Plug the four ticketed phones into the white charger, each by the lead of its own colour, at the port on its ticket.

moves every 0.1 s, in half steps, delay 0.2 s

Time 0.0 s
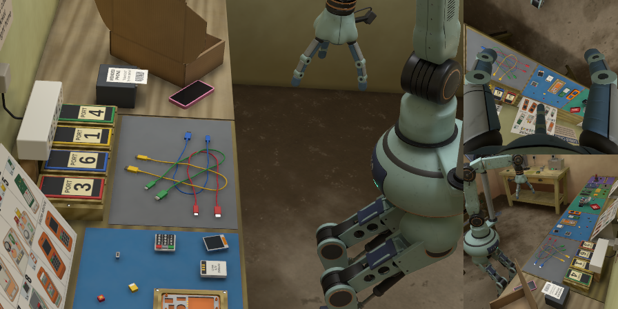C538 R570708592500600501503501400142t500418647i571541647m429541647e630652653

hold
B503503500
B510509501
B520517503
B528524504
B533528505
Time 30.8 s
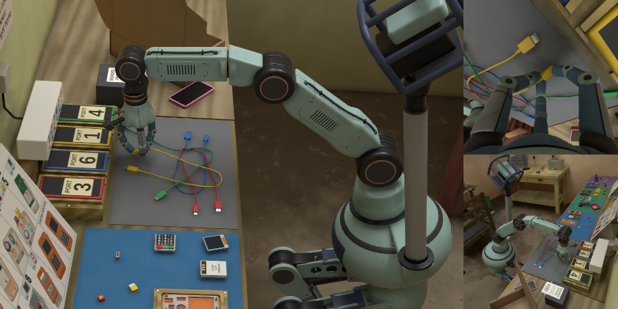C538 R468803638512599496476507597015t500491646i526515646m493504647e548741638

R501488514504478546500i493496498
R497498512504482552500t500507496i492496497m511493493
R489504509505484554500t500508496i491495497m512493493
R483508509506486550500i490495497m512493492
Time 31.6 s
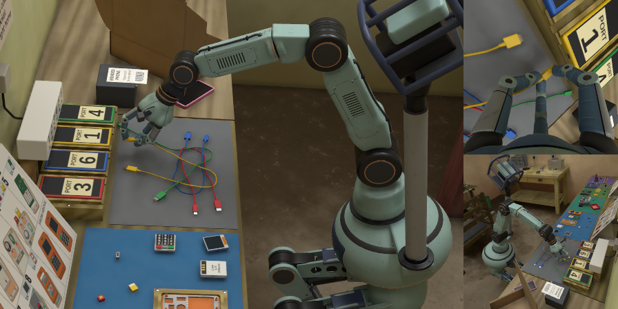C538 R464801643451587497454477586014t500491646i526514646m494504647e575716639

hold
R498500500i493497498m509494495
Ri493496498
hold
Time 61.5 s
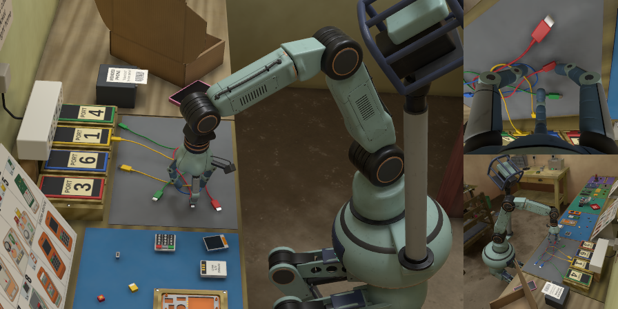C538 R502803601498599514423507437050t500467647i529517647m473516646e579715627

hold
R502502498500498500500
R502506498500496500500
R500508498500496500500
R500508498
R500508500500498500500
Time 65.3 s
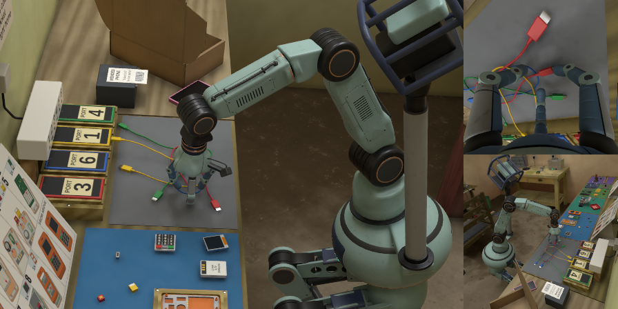C538 R501805602499599514417507444048t500467647i528516647m473516646e577716626

R500504496
R500504498
R500504498
R502504498
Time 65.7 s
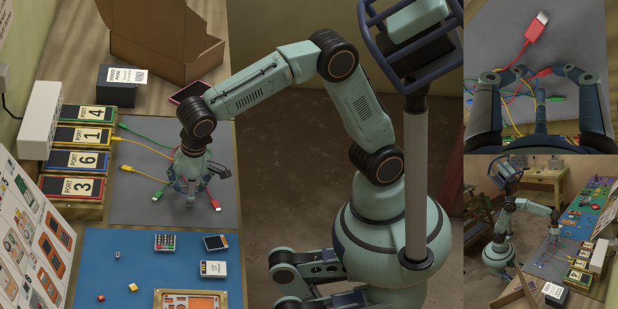C538 R501806601499599514417507445048t500467647i528516647m473516646e577716626

R500504500
R500504502
hold
hold
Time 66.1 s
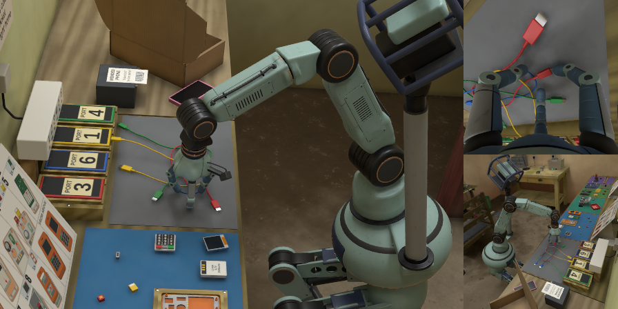C538 R501807601499599514417507445048t500467647i528516647m473516646e576716626

Ri501500500
R500500500
R500494500
R500488500
R500480504
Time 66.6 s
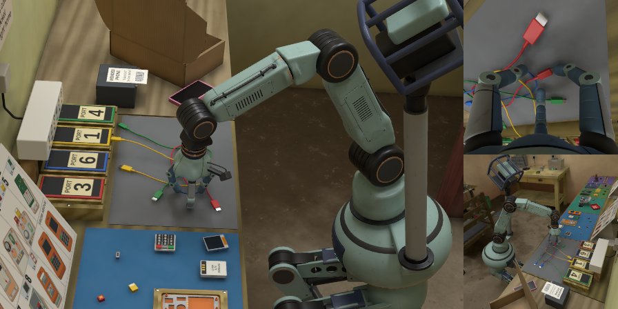C538 R502807601499599514417507445049t500467647i528516647m473516646e576716626

R501476508
R501478508500498500500
R501482508
hold
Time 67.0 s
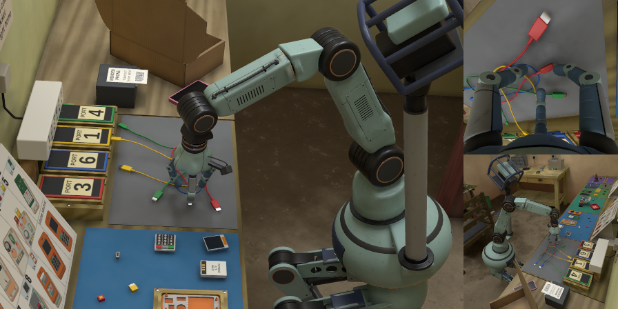C538 R502803602499599514417507444049t500467647i528516647m473516646e578715626

hold
hold
R500506500
R500510500500502500500
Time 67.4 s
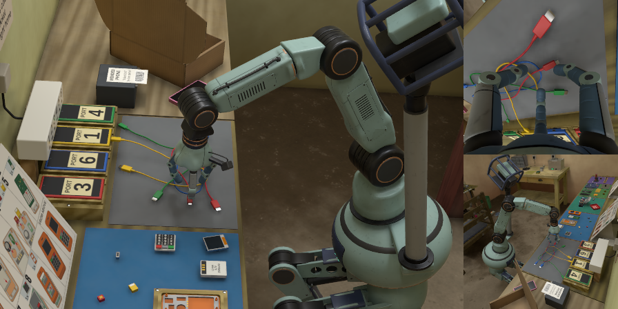C538 R502801603499599514418507444049t500467647i528516647m473516646e579715627

R500512500
R500512500
R500514500
R500516500
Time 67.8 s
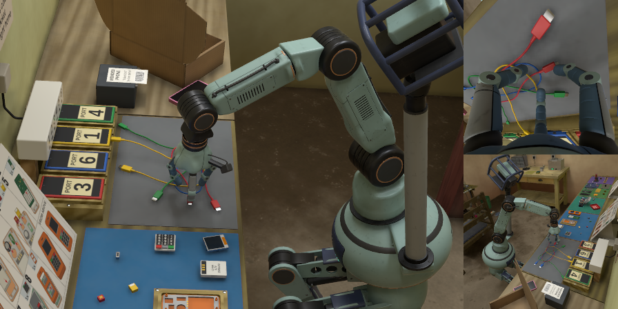C538 R502803603499599514417507445049t500467647i528516647m473516646e578715627

R500512498
R502506496
R502504496
R500504498
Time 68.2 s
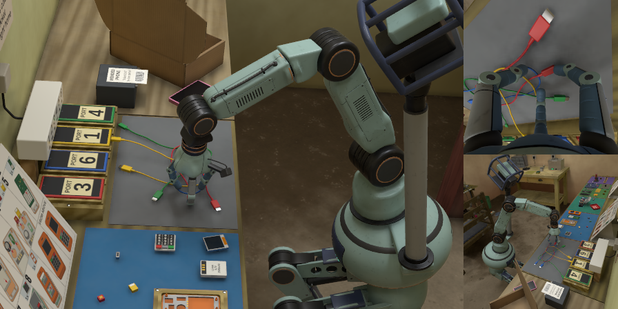C538 R502806603499599514417507445049t500467647i528516646m473516646e577716626

R500506498
Ri500501501
R500506500
hold
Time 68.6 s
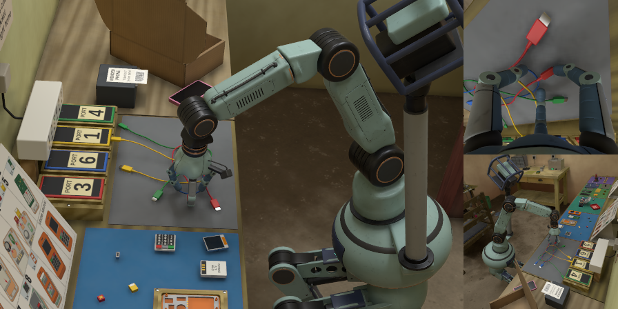C538 R502807602499599514417507445048t500467647i528516646m473516646e577716626

hold
R498504502
hold
hold
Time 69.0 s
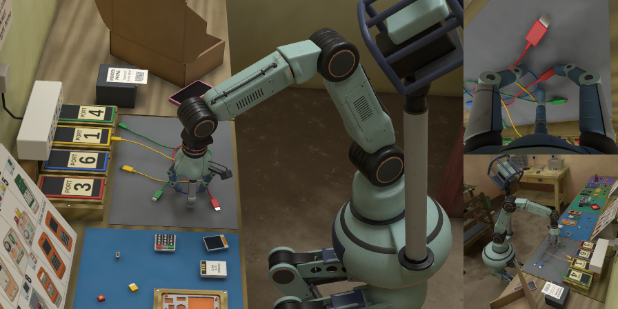C538 R502807602499599514417507445049t500467647i529517647m473516646e577716626

hold
R500502502504500502500
R500502502506500501500t500506500m503498501
hold
Rt500506500i499499500m504497500
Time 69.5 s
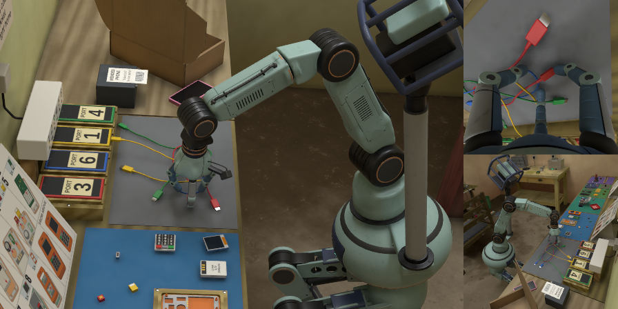C538 R502807602499599515417507445049t500467647i529517647m473516646e577716626

Rt500506500m505497500
Rt500506500m505497500
Rt500506500m505497500
Rt500506500m505497500
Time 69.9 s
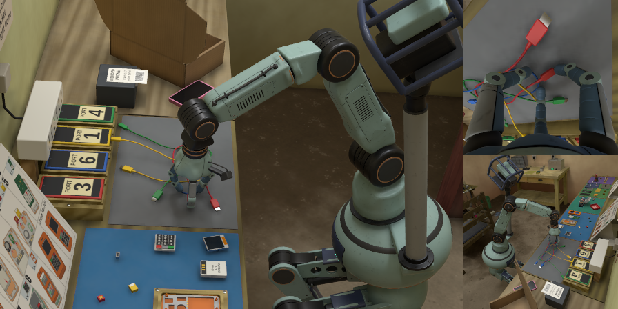C538 R502807602499599516417508445041t500475647i529517647m477514647e577716626

Rt500506500m505497500
Rt500506500m505497500
Rt500506500m505497500
Rt500506500m505497500
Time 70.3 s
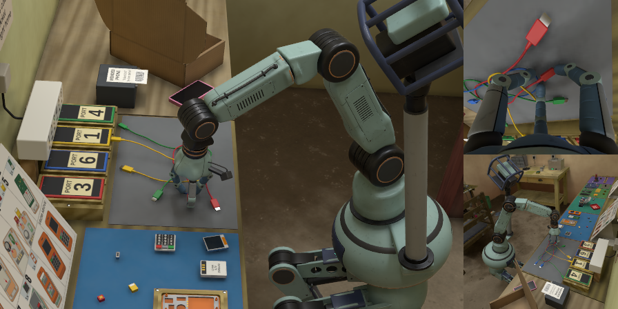C538 R502807602499599516417508445031t500483647i529517647m483510647e577716626

Rt500506500m505497500
Rt500506500m505497500
Rt500501499m506497499
Rt500504498i496498499m504498498
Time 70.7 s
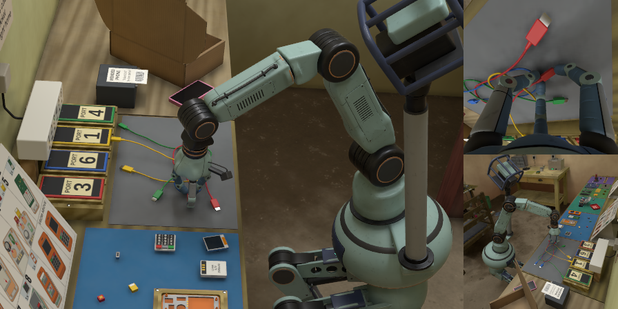C538 R502807602499599516417508445022t500490647i529517647m488507647e577716626

hold
Rm503498498
hold
hold
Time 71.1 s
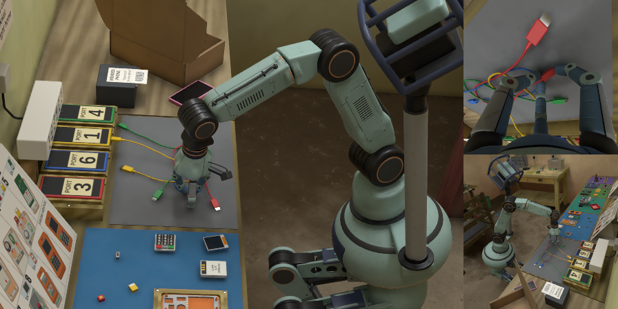C538 R502807602499599516417508445020t500491647i530517647m490506647e577716626

R500500500t500507497i492495498m507495496
Rt500510495i487493496m511493493
R498496500t500511495i486492496m512492493
R498494500
R500496500t500510495
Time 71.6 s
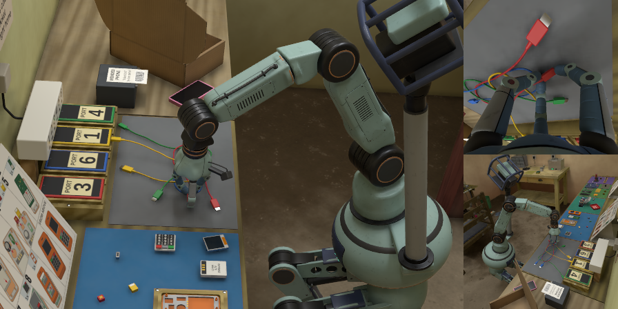C538 R502807602499599516417508445019t500492647i529518647m491506647e577716626

hold
hold
hold
Rt500515492i481487492m517489489
Rt500519488i475484488m522487484
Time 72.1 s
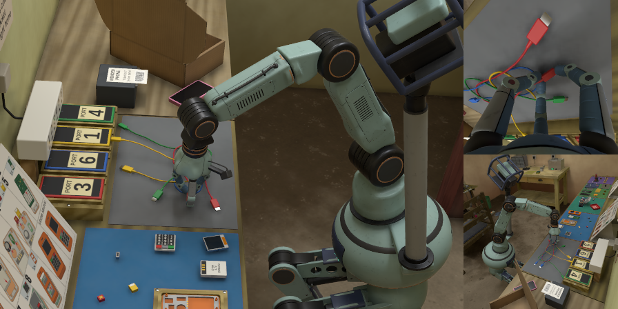C538 R502806602499599517417508445018t500493647i529518647m491506647e577716626

hold
Ri474484488m522487484
Rt500515491i478485490m518488487
Rt500512493i481487492m515490490
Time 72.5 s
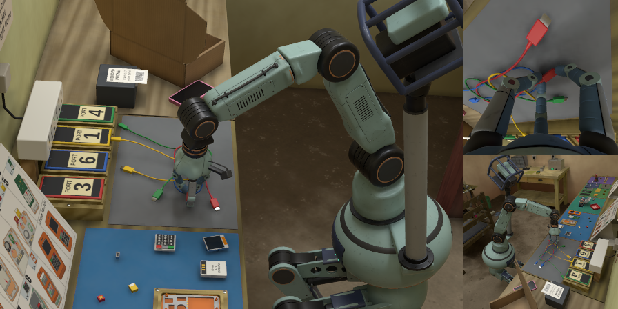C538 R502806602499599517417508445016t500495646i529518647m493506646e577716626

Ri485490494
Rt500508496i486491494m511492492
hold
hold
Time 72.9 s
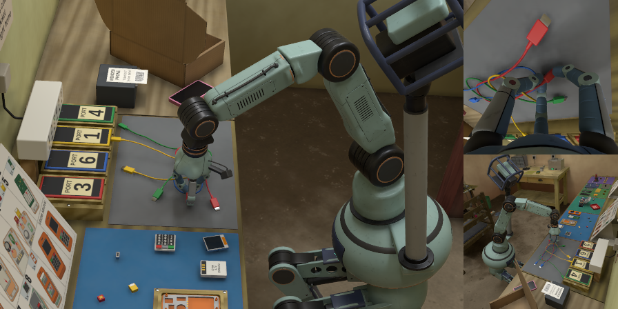C538 R502806602499599516417508445011t500497644i525516646m495505645e577716626

hold
Rt500507496i487491495m510492493
Rt500498499i491494497m502497497
Rt500482502i498497499m487506501
Rt500477502i502500501m478512502
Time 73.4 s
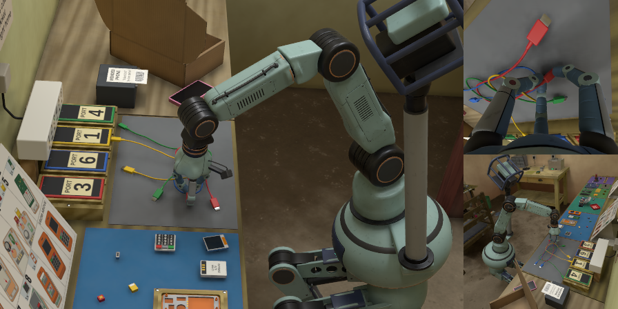C538 R502806602499599516417508445011t500497645i525516646m495505645e577716626

Rt500475502i504501501m478513502
Rt500486500i504502501m486508501
Ri502501500m495503500
hold
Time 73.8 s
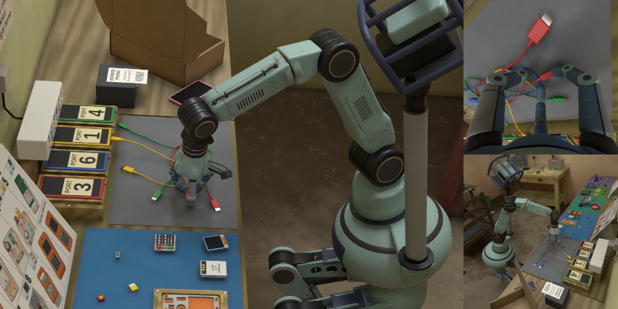C538 R502806602499599516417508445040t500474647i526515646m477513646e577716626

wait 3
R500498500
R500496500
R500494500
R500490500498500500500
